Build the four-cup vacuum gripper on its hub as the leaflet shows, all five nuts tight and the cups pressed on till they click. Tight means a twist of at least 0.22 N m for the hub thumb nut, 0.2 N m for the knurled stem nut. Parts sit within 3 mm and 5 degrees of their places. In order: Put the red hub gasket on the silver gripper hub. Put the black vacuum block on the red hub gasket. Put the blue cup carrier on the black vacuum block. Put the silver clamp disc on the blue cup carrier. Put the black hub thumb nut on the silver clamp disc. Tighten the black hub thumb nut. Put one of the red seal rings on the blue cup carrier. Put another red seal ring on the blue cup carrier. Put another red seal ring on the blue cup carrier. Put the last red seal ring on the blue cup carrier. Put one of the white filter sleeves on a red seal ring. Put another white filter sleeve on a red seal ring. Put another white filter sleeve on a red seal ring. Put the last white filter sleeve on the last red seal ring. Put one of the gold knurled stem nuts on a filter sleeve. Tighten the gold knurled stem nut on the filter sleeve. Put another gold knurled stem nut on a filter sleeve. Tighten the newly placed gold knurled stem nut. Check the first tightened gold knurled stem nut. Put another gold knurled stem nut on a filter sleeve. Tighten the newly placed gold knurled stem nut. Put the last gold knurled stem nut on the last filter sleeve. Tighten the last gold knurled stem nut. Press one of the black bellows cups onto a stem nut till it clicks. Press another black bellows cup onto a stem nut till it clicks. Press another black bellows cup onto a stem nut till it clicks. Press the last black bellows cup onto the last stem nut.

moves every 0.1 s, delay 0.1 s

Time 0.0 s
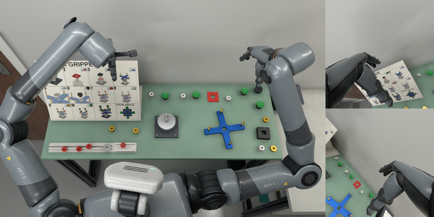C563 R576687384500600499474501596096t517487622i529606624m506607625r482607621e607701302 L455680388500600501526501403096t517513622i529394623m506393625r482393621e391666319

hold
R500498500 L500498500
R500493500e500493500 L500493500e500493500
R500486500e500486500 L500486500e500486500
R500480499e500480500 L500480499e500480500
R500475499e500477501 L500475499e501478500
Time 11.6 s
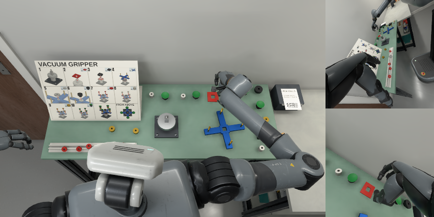C563 R561759407490600499502501600015t518525617i526568616m506543570r487540562e602697301 L371712318500600500418500443096t517513622i529394623m506393625r482393621e367684222

R501548513t499490498i501506498m500500505r500500505
R501532507t499495490i500504493
R502519503t500492491i501508494
R502508501500501500500t500490500i501512503
R501502501500501500500t500490506i501512508
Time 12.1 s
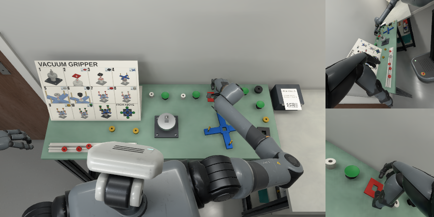C563 R561775410489599500504500600028t517516610i527577611m506543575r487540567e596707303 L371712317500600500418500443096t517513622i529394623m506393625r482393621e367684222

hold
Rt500496503
R501500500
hold
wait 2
R500506499
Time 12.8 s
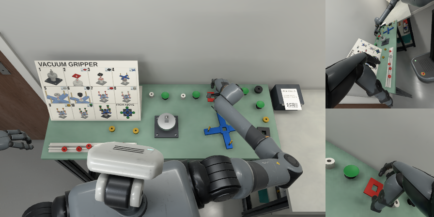C563 R561775411490599500505500600040t517508617i527585618m506543575r487540567e596708303 L371712317500600500418500443096t517513622i529394623m506393625r482393621e367684222

R501512499
R501514499
R501511500
R500508500
R500509499t500504496i500497496
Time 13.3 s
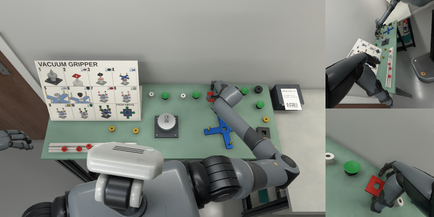C563 R561779410490599501504500600040t517508616i527585618m506543575r487540567e594710304 L371712317500600500418500443096t517513622i529394623m506393625r482393621e367684222

R500510499t500506493i500495493
R501510500i500495493
Rt500505496i500495495
Rt500505498i500495498
Rt500502500i500498500
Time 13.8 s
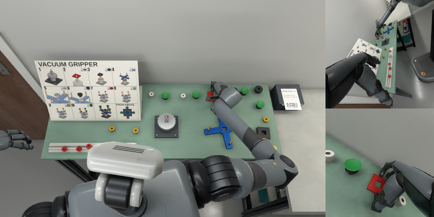C563 R561782410490599500505500600030t517514608i527579610m506543575r487540567e594711303 L371712317500600500418500443096t517513622i529394623m506393625r482393621e367684222

Rt500503500i500496500m500500498r500500498
Rm500500497r500500497
Rt500504500
R500500500m500500497r500500497
R499489499
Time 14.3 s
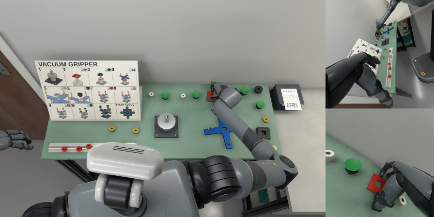C563 R561782410490599501505500600030t517515609i527579610m506543572r487540564e594711303 L371712317500600500418500443096t517513622i529394623m506393625r482393621e367684222

R496475497i500496499m500500497r500500497e510485498
R485461490i500496499m500500497r500501498
R472452481t501504499i500495499m500500497r500501498
R461453473500499500500t501505499m500500497r500501498
R453459468i499494498r500501497
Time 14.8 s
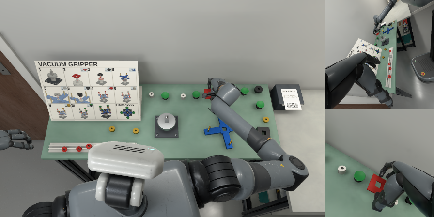C563 R551762403490599501504499600029t517515609i527578610m506544567r487541560e599704299 L371712317500600500418500443096t517513622i529394623m506393625r482393621e367684222

R449466466t501506499m500500497
R447470465499499500500m500501498r500501498e499502502
R445475463m500501498r500501498e496505508
R447479464e493510512
R460485473
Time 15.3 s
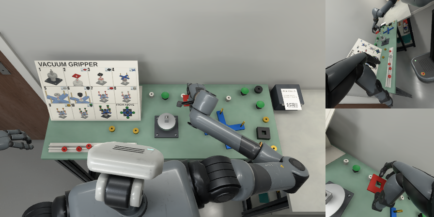C563 R523746383490599501503499600029t516515609i527578610m506545564r486543557e598706300 L371712317500600500418500443096t517513622i529394623m506393625r482393621e366684222

R475492483
R482496489e483527498
R484497490e461554482
R484498489e447561474
R484497488e446549476
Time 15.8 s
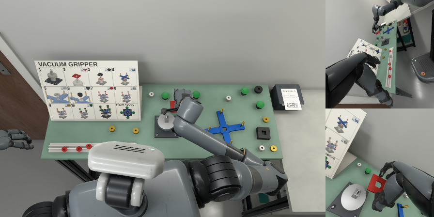C563 R512743376489599501503500600029t516516609i527578610m506545564r486543556e582725296 L372712318500600500418500443096t517513622i529394623m506393625r482393621e367684222

R482499487e456533483
R479502485e468520489
R483507488e480511491
R492512494e492504491
R498512499
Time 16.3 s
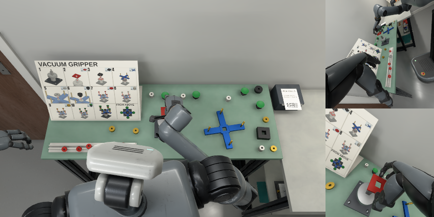C563 R504745370490599501503500600029t516515609i527578610m506545564r486543556e567736288 L371712317500600500418500443096t517513622i529394623m506393625r482393621e367684222

R500507500
hold
hold
hold
hold
R501505500500501501500
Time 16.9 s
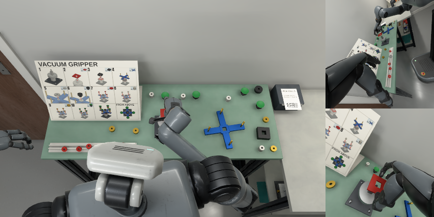C563 R504747370490599501503500600029t516515609i527578610m506545564r486543556e568736287 L371712317500600500418500443096t517513622i529394623m506393625r482393621e367684222

R501510500500502501500
R500513500500502501500
R500514500
R500513500
R500510500501500500500
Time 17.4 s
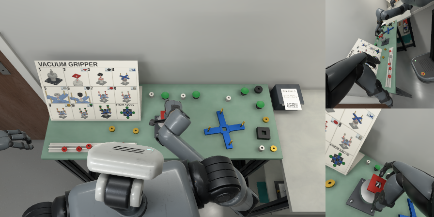C563 R504753370488599501505500600029t516515609i527578610m506545564r486543556e568735284 L371712317500600500418500443096t517513622i529394623m506393625r482393621e367684222

hold
hold
hold
hold
R501510500
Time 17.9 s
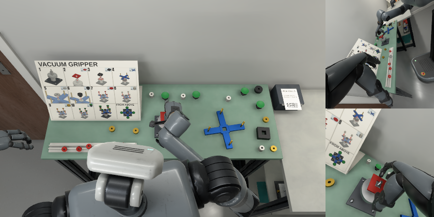C563 R504755370488599501505499600030t516515609i527577610m506545564r486543556e568735283 L371712317500600500418500443096t517513622i529394623m506393625r482393621e367684222

R501519500
R501521500
R500515500t502505499i500496499
R500506500t501502500i500499500
R500498500t500499501i500501501
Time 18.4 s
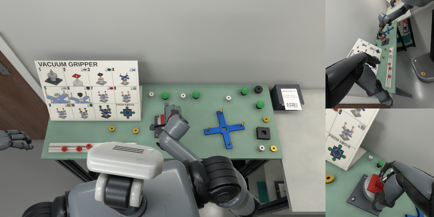C563 R504762370488599501505499600030t517515609i527578610m506545564r486543556e569735280 L371712317500600500418500443096t517513622i529394623m506393625r482393621e367684222

R500496500t499498502i500501502
Rt499497503i500502504
Rt500497504i500504505m500499504r500498504
Rt500497503i500504504m500500506r500497506
R500498500t500497503m500500506r500497507
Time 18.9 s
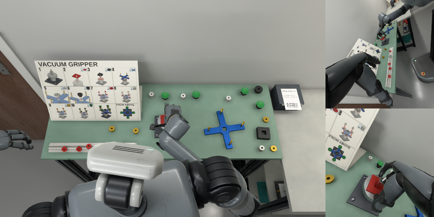C563 R504761370488599501505499600035t517511613i527582616m506544567r487541560e569735280 L371712317500600500418500443096t517513622i529394623m506393625r482393621e367684222

R500491500t500498502m500500506r500499506
R500482500m500500505r500500504
R500471500t501500500
R500462500m500500502r500500501e497503517
R500462500r500500501
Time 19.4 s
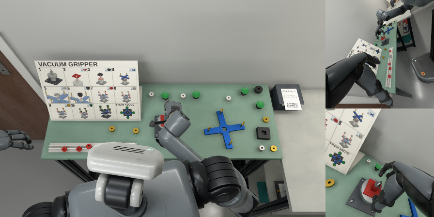C563 R504749370488599502505499600038t517510615i527583616m506544574r487540566e567736285 L371712317500600500418500443096t517513622i529394623m506393625r482393621e367684222

R500468500e476511509
R500481500e472512500
hold
hold
hold
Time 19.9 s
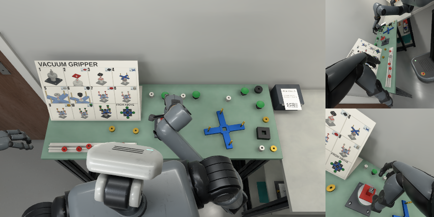C563 R504741370488599502505499600037t517510615i527583616m506544575r487540567e560739287 L371712317500600500418500443096t517513622i529394623m506393625r482393621e366685222

hold
hold
Rt500499501i500501501m500500501
Rt500495504i500507505m500501511
Rt500488508i501515508m500514533
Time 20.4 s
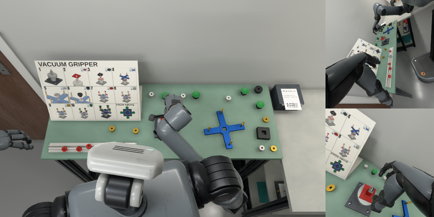C563 R504741370488599502505499600040t517508616i527585618m506544577r487540567e560739287 L371712317500600500418500443096t517513622i529394623m506393625r482393621e366685222

Rt500483507i501516507m500544547
Rt500483503i501512503m500558537
Rm500544516
Ri500504499m500525501
Rm500511499
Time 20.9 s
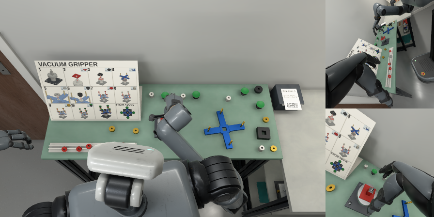C563 R504741370488599502505499600096t517488622i529604624m506600625r487540567e560739287 L371712317500600500418500443096t517513622i529394623m506393625r482393621e366685222

hold
R505500502500499500500t500505501i499494501m500491500e494501495
R515501506499497500500t500510502i499489501m500488500e486503487
R529502510499493500500t500512501i499489500m500488500e472506479
R544504512500488499500t500513500i499489499e468506479
